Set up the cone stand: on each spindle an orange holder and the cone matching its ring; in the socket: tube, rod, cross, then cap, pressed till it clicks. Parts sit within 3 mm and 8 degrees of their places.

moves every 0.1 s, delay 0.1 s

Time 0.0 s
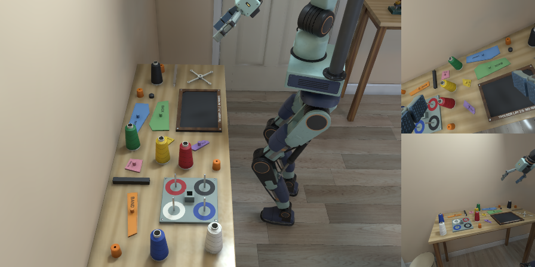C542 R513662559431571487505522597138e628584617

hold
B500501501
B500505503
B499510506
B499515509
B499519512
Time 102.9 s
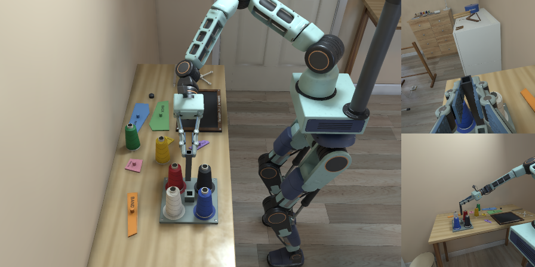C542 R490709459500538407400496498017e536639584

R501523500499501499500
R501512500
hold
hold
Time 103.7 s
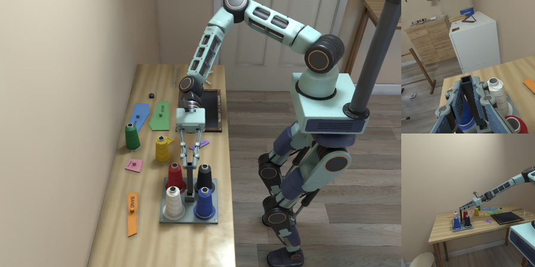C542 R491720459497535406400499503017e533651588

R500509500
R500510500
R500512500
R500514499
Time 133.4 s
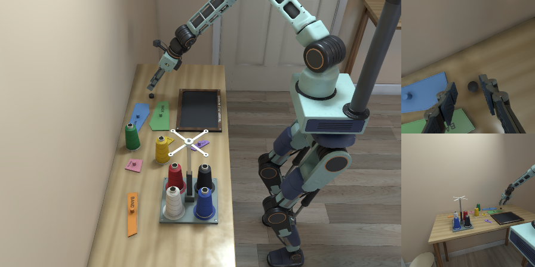C542 R450742600448585510519500598042e555628600

R497522503
R496526504
R496522503e490516502
R497517501e493512501
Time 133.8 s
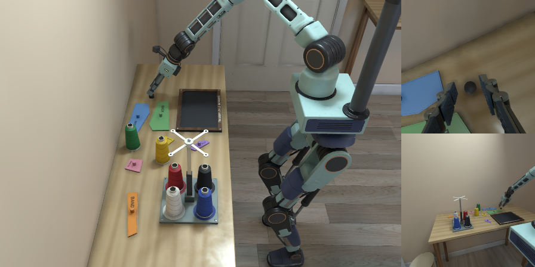C542 R449752601448585510519501598042e550635600

R497512501e494509499
R498509501e496506499
R499506501e497505500
R499503500e498503500
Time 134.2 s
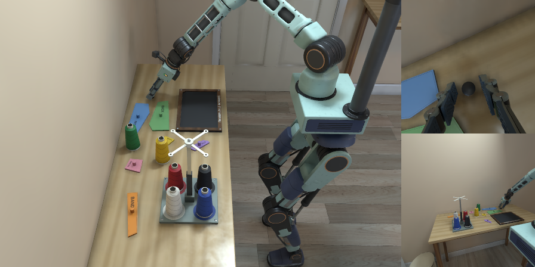C542 R448756602448585510519500598042e549637600

Re499501500
hold
R500500500500500500460
R500501500500500500460
R500500500500500500460
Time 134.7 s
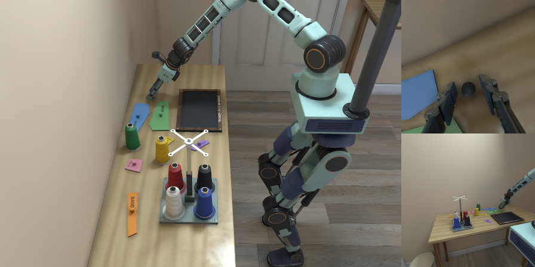C542 R448757602448585510519500598042e548638600

R500500500500500500465
hold
hold
hold
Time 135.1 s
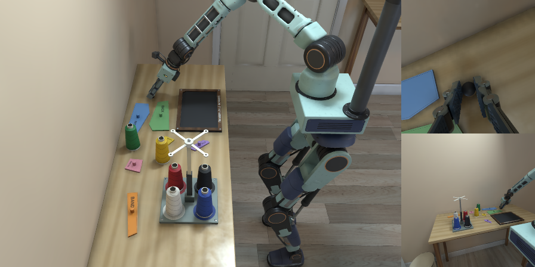C542 R448757602448585510520500598023e548638600

hold
R500491499
R501482497
R505472486
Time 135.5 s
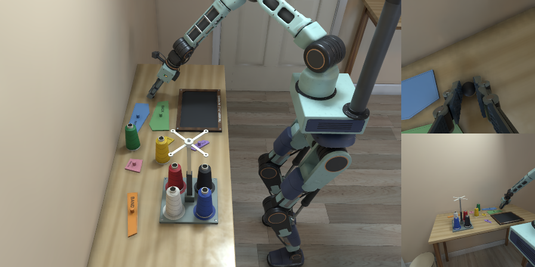C542 R448756602448585510520501598023e549637600

R509469474500498500500
R511467462500496500500
R514471456500494499500
R515474453500493499500e509474484
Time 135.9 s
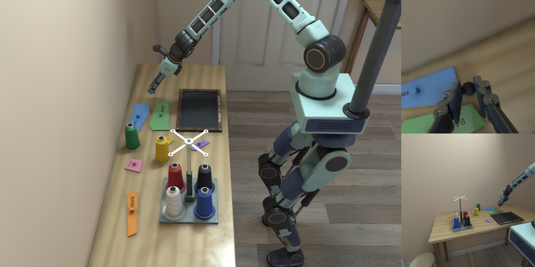C542 R451742591447584509517500599023e552625595

R515476451500493499500e509476485
R515476450500493500500e509477484
R515477451500492500500e509479483
R515477451499492499500
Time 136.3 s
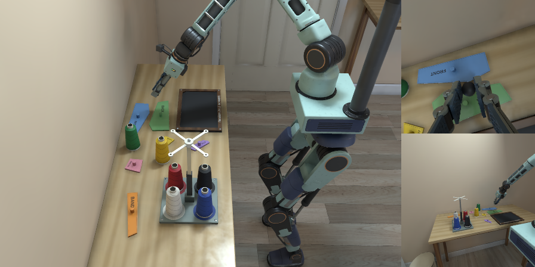C542 R457731570447585504507500600023e557614588

R515477451499492499500
R515477451500492500500
R515477451500492500500
R515477452500493500500
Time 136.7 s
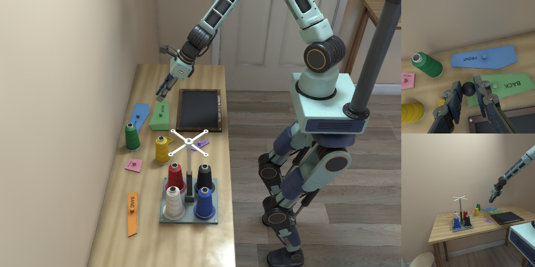C542 R464719546447585497493500600023e562603577

R514477452500493500500e509489488
R514477451499492500500e508491491
R515476452499492499500
R515476452500492499500
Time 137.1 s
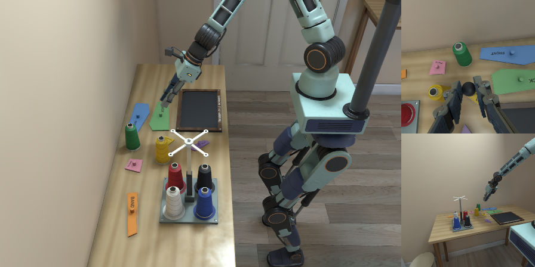C542 R470710527447585492484500599023e565599573

R515477451500492500500
R514477452499492500500
R515476451499492500500
R515476452500493500500
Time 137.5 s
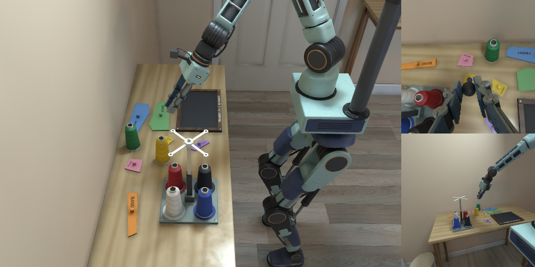C542 R476700506449585485472500596023e567595567

R514477452500493500500
R514477451500492500500
R514476452499492500500
R515476451499493500500
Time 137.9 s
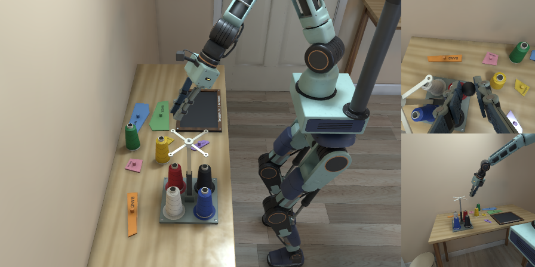C542 R483688482451585479460500592023e566594560

R515478452500494500500
R514483453500495500500
R513489458500497500500e488504481
R509499471
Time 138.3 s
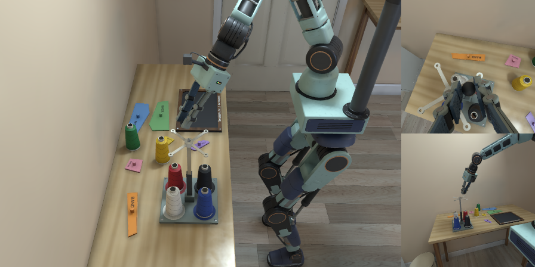C542 R489680463453585476453500588023e563594553

R505508485499499500500
R501507494
hold
R500500500
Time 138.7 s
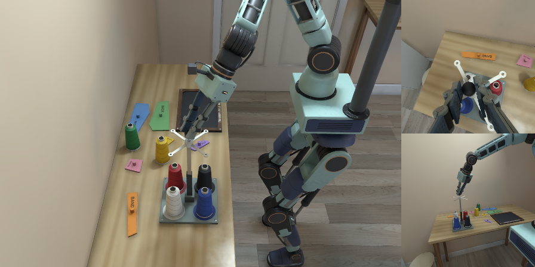C542 R491681455454585474452500588023e560596549

hold
hold
R501503502
R501506503
R501507502499500500500
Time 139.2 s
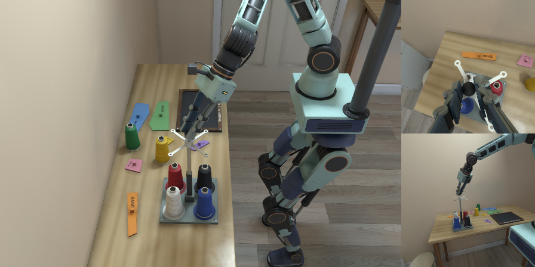C542 R492682455454585474452500588023e560596549

R500507500
R500507500
R500507500
R500507500
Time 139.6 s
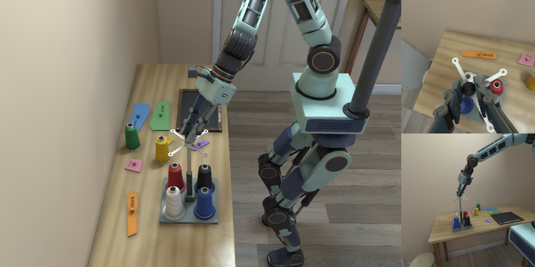C542 R492685456454585474452501588023e559596549

R500507500
R501507500
R501509501501500499500
R500510500
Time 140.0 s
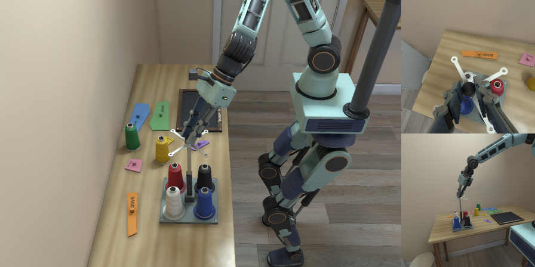C542 R492687456453584473452501588023e559596548

R499511500
R500512501
R500511501
R500508501
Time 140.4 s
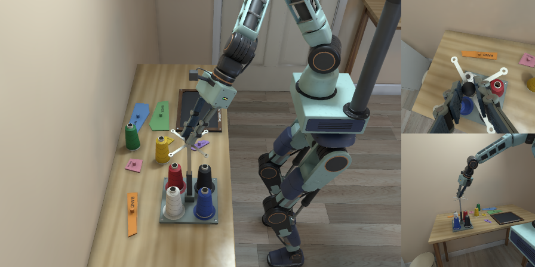C542 R492687455453584473452501587023e559596548

R500504501
R500500501
R500497500
R500496500
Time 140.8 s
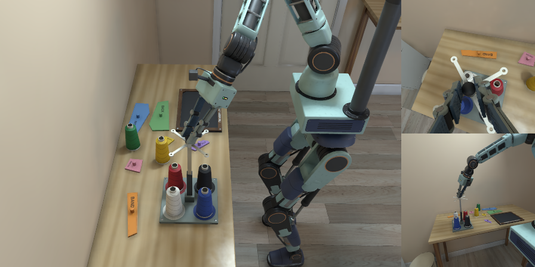C542 R492687456454585474452501588023e559596548

hold
hold
hold
R500502500
R500503500
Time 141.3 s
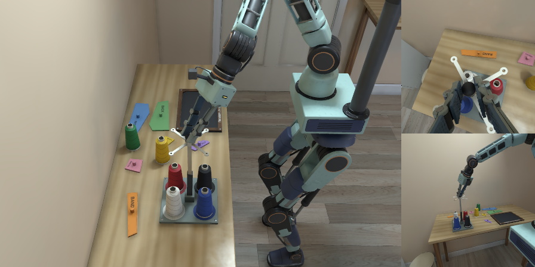C542 R492686456454585474452501588023e559596548

R500503500
R500501500500500500517
hold
hold
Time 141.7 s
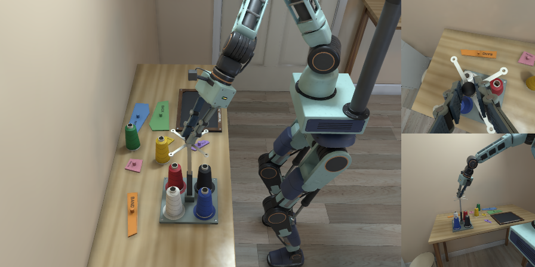C542 R492687456454585474452501588024e559596548

hold
R500499500
R503492502
R506482504
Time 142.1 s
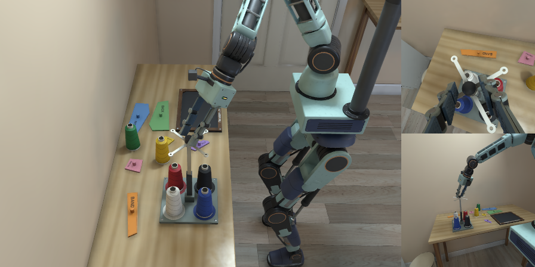C542 R492686456454585474452501588040e560596549

R510471506
R512465507500500500530
R513464508
R511468507
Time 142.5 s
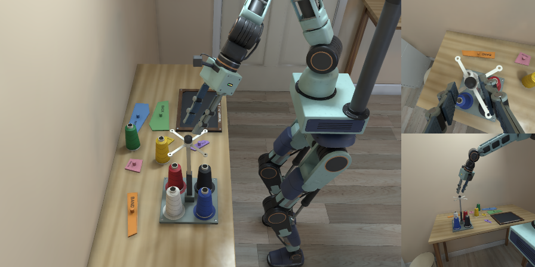C542 R496675458454585474452501588041e566592552

R508475505
R505484503
R503493501
R501498500
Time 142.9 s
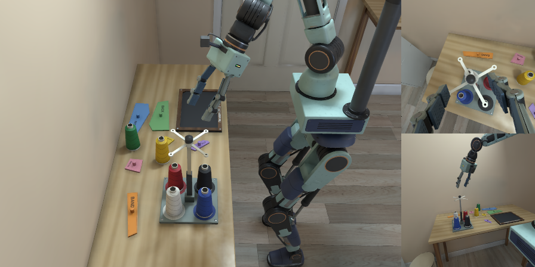C542 R500664460454585474452501588070e572590555

hold
hold
hold
hold
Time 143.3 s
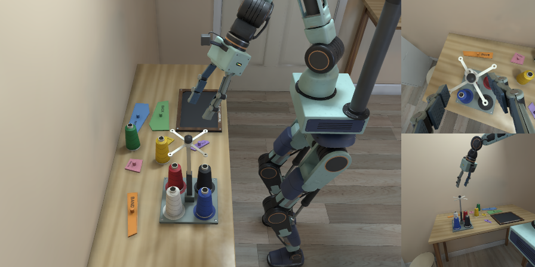C542 R500664460454585474452501588070e573590555

hold
hold
hold
hold
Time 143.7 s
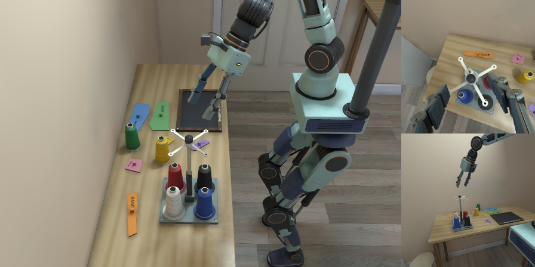C542 R500664460454585474452501588070e572590555

hold
hold
hold
hold
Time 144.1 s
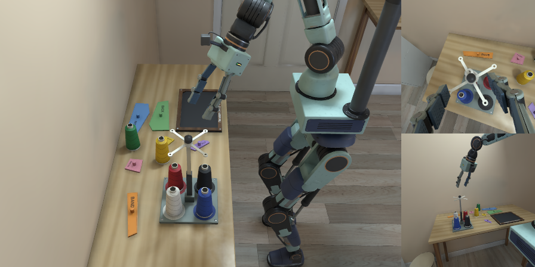C542 R500664460454585474452501588070e572590555

hold
hold
hold
hold
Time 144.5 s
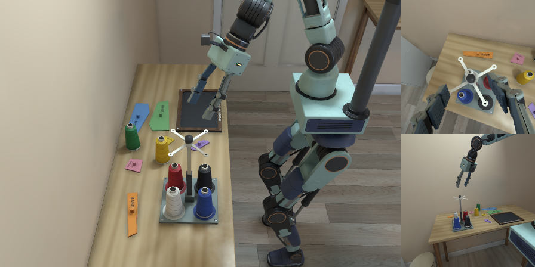C542 R500664460454585474452501588070e572590555

hold
hold
hold
hold
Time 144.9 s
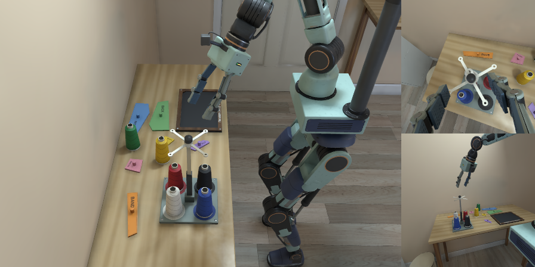C542 R500664460454585474452501588070e572590555

done
